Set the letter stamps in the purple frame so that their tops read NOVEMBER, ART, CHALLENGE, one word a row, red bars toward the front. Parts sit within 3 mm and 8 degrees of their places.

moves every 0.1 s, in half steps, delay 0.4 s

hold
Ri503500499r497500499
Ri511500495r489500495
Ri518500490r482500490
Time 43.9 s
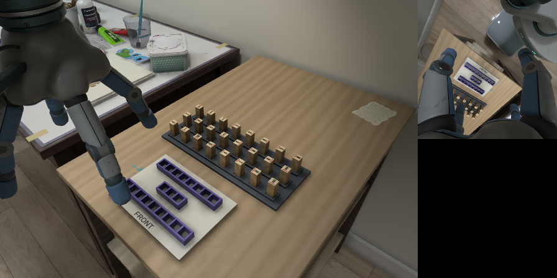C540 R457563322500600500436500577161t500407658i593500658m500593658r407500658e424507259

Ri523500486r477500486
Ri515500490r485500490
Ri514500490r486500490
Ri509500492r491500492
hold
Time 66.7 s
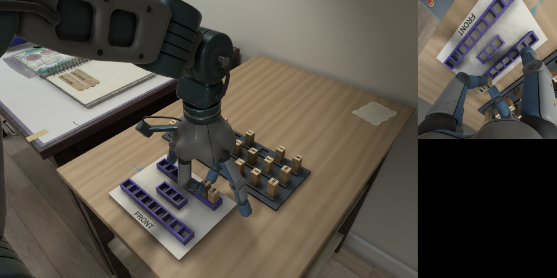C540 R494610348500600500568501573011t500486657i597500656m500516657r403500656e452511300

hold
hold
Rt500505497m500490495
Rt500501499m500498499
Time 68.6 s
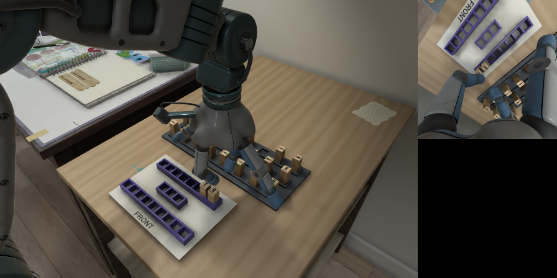C540 R504604350499600500568501573022t500480658i622500640m500520658r378500640e455512302

R582500516
R562504514
R540508507
R522510504
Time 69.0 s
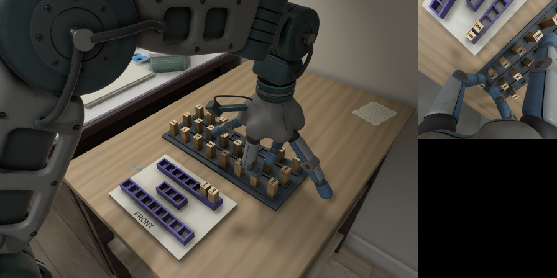C540 R525604354499600500568501573022t500480658i623500639m500521658r376500638e468520311

R509506502
hold
hold
hold
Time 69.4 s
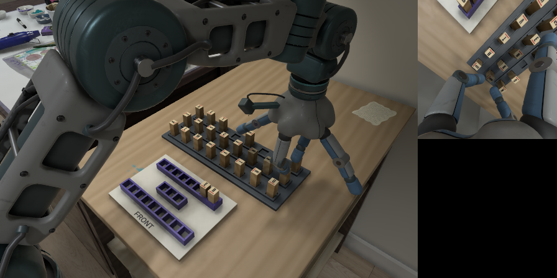C540 R536606356499600500568500573022t500480658i623500639m500521658r376500638e477528316

R493512506
R489524512e499506502
R489528512e501510502
R495522504
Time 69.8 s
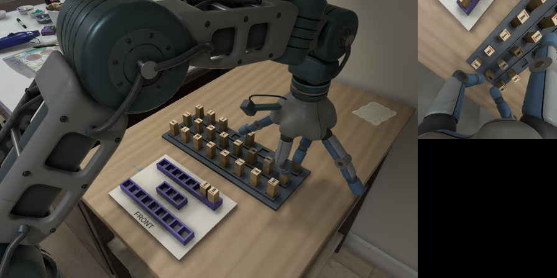C540 R537606356500600500568500573022t500480658i623500639m500521658r376500638e478528317

R498514501
hold
hold
hold
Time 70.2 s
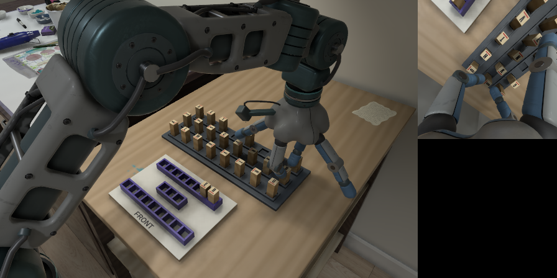C540 R535611358500600500568500573022t500480658i623500639m500521658r376500638e478529317

Rt500506500m500495500
hold
Rt500506500m500494500
Rt500504500m500497500
Rt500504498m500494497r500500501
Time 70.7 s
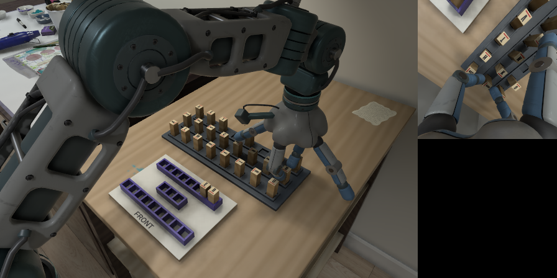C540 R535612358500600500568500573022t500480658i623500639m500520658r376500638e478530317

Rt500508495i497500503m500488493r502500503
Rt500510493i493500506m500483490r506500505
Rt500510494i493500506m500484491r507500506
R500494500i493500506r507500506
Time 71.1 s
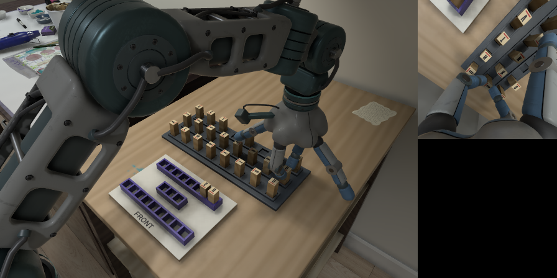C540 R535612358500600500568500573013t500485659i623500639m500517659r376500638e478530317

R500486500i493500505r507500505
R500466500i493500505r507500505
R500440500i494500504r507500505
R492432500i493500505r507500505
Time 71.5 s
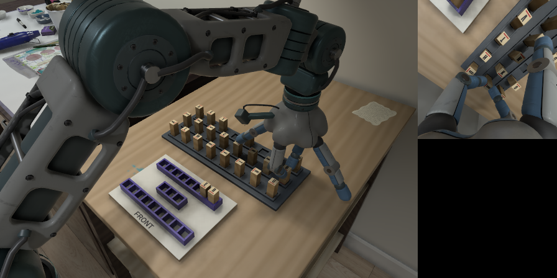C540 R535612358500600500568500573011t500486657i618500644m500516657r382500643e478530317

R477446498i493500504r507500505
R452468493
R424486488i499500500
R402496486i497500501m500484492r499500499
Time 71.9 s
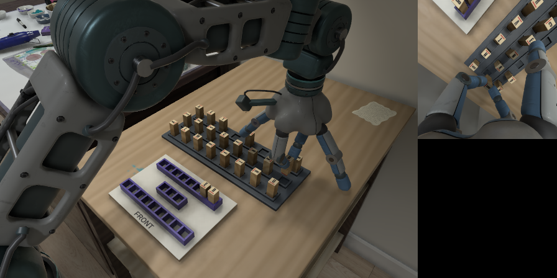C540 R535603358500600500568500573011t500486657i610500649m500516657r389500649e477528317

R396500486i496500502
R396500484i494500503
R396498486t500510496i495500503r502500501
R405498488r504500502
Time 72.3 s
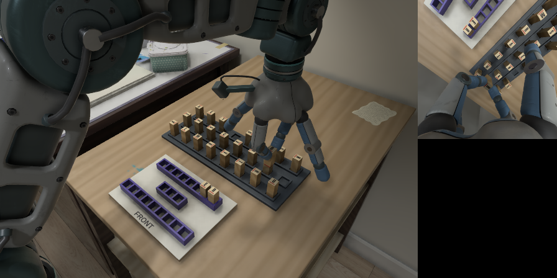C540 R523597356501600500568499573011t500486657i604500652m500516657r395500653e469520313

R420500489
R441504492t500510495r504500502
R463508496
R481516499i501500499r504500502
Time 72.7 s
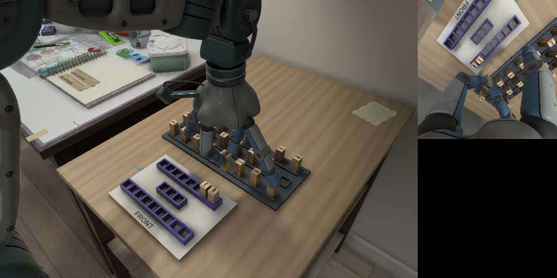C540 R501597353501600500568499573011t500486657i599500655m500516657r395500652e455512304

R494530500
R498534501
R500530500i499500500r502500501
R500518500
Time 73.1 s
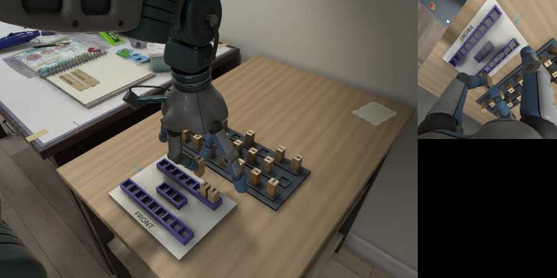C540 R490598352501600500569499573011t500486657i598500656m500516658r399500654e448509298

hold
hold
R500500500
hold
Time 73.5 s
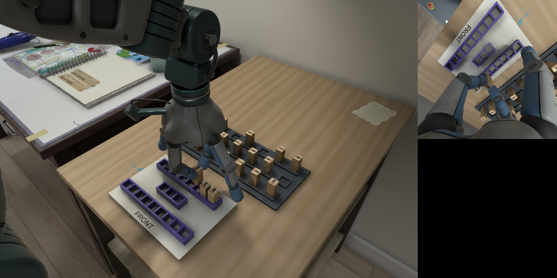C540 R490604352500600500568500573011t500486657i598500656m500516658r401500656e449509300

R500502500
R500506500
R502510499e508506498
R502512499
R500512500
R499510502
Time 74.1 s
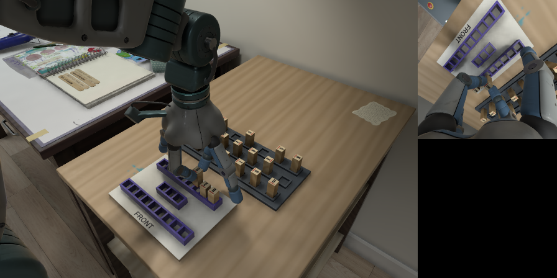C540 R490605352500600500568500573011t500486657i597500656m500516658r402500656e449509300

R500510500
R499512498
R500512500
R500512500
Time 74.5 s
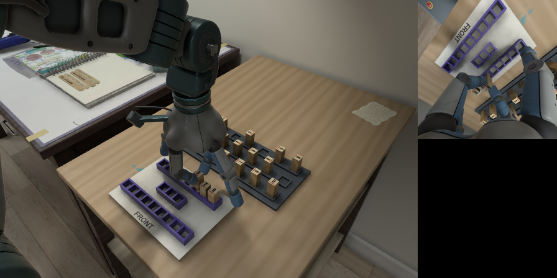C540 R490607352500600500569500573011t500486657i597500656m500516658r402500656e450510300

R500512500
R500510500
hold
hold
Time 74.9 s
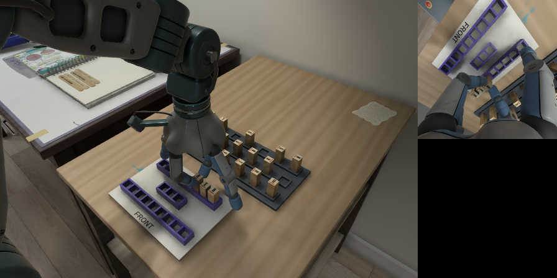C540 R490610352500600500568500573011t500486657i597500656m500516658r402500656e451511301

Rt500505498m500491496
Rt500499500m500499500
Rt500498500m500502500
Rt500496500m500504500
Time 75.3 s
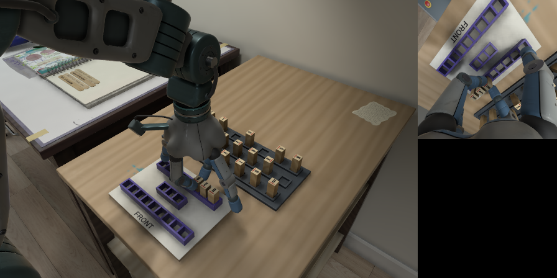C540 R490612352500600500568500573011t500486657i597500656m500516657r402500656e451511302

Rm500504499
Rt500497500
Rt500498500i512500494m500501500r488500493
Ri518500490r485500491
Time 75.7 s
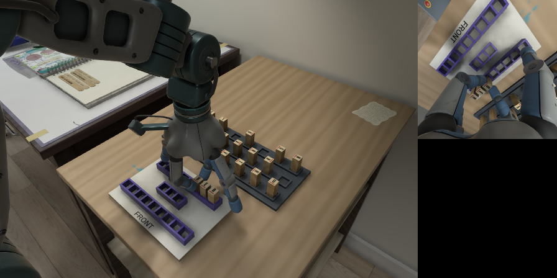C540 R490612352500600500568500573015t500484658i597500656m500517658r402500656e451511302

R500494500t500499500i518500489r485500491
R500482500i514500490r486500490
R500470508i511500491r488500490
R502464520r491500492
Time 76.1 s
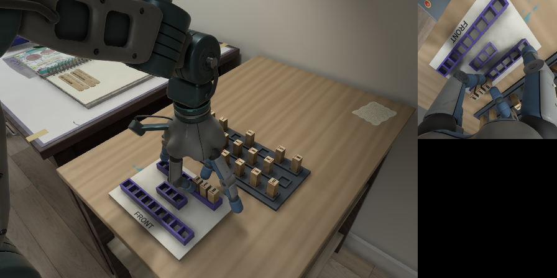C540 R490612352500600500568500573021t500481658i603500653m500520657r397500653e451511302

R502472545i505500496r494500495
R502486572r497500498
R503498591
R503500597
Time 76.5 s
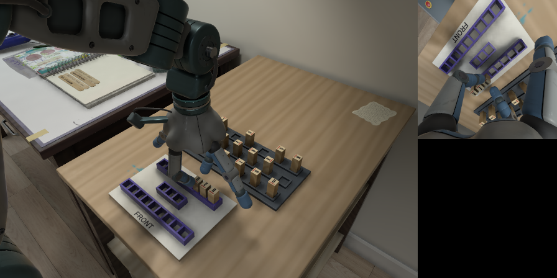C540 R490607353500600500568500573022t500480658i620500641m500520658r380500642e450510301

R502500589
R502500574
R503504553
R501510533
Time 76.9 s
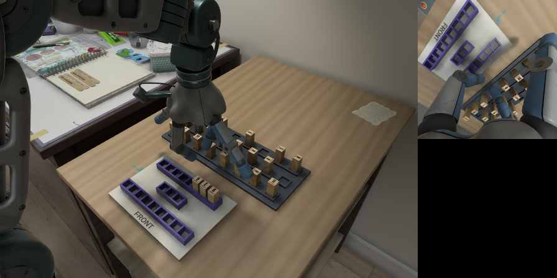C540 R490604368500600500568500573022t500480658i624500638m500520658r376500638e452512310

R501510516
hold
hold
hold
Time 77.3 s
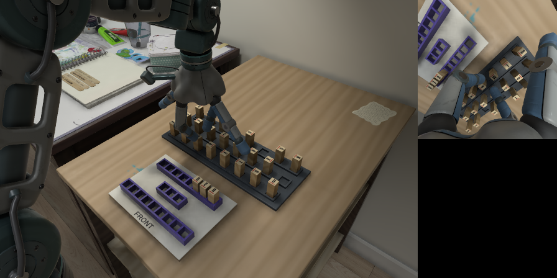C540 R491605382500600500568501573022t500480658i624500638m500520658r376500638e455517324

R493512506
R487524512
R488528510
R495524504
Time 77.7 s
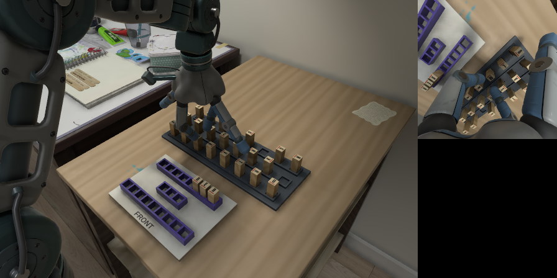C540 R491606384500600500568500573022t500480658i624500638m500520658r376500638e455517325

R500514500
hold
hold
Rt500506500m500495500
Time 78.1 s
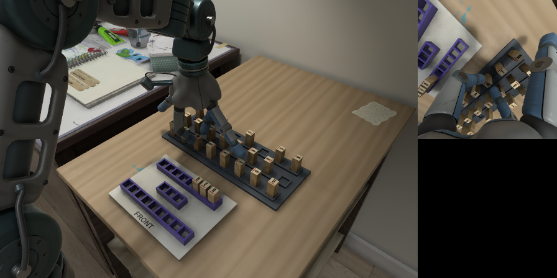C540 R489610385500600500568500573022t500480658i624500638m500520658r376500638e455518327

hold
Rt500506500m500495500
Rt500502499m500499499
Rt500504497m500493496r501500501
Rt500508495i496500503m500487493r504500504
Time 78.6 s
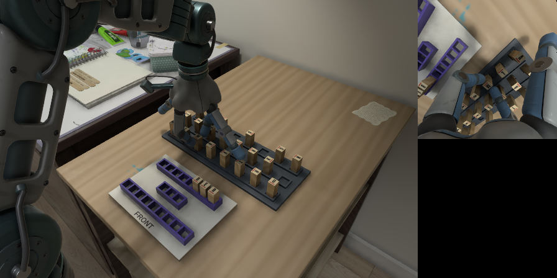C540 R489612385500600500568500573020t500481658i624500638m500520658r376500638e456519328

Rt500510495i493500506m500484492r507500506
R500492500r507500506
R500478500i493500505r507500506
R500452500i493500505r507500505
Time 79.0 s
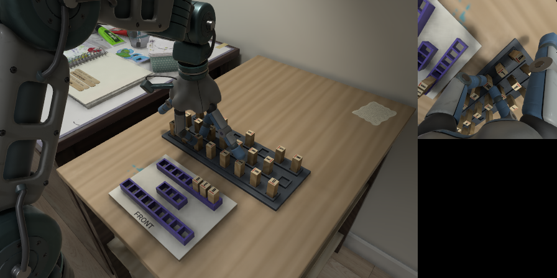C540 R489612385500600500568500573013t500485657i624500638m500517658r376500638e456519328

R499432498i493500505r507500505
R499436488i493500505m500485492r506500504
R496456472i493500505r507500504
R495478445i493500504r506500504
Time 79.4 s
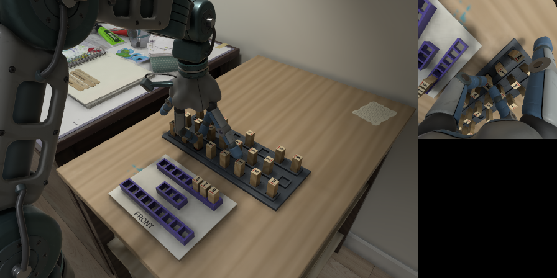C540 R489610385500600500568500573011t500486657i617500644m500516657r384500645e455518327

R492494421i493500504r506500503
R491500409r505500503
R491500411i495500502
R493500423i496500502r504500502e488488435
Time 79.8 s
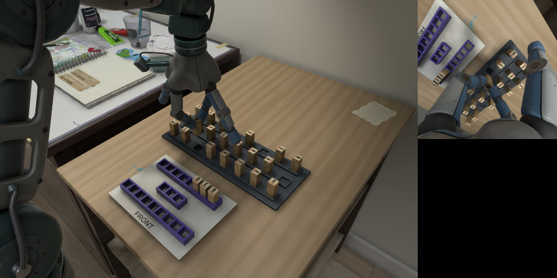C540 R489598383500600500568499573011t500486657i608500650m500516657r391500650e453515322

R493500440
R496504457i497500501r502500501
R498512478
R500524492r502500500
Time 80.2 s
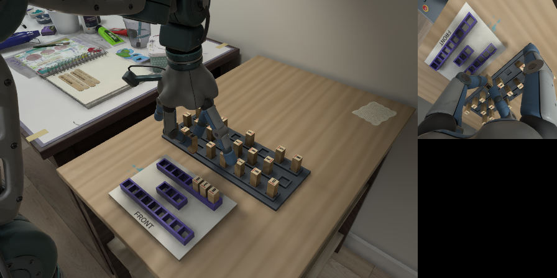C540 R487597365501600501568499573011t500486657i601500654m500516657r398500654e449510307

R499534496
R500532500
R500524500
R500512500
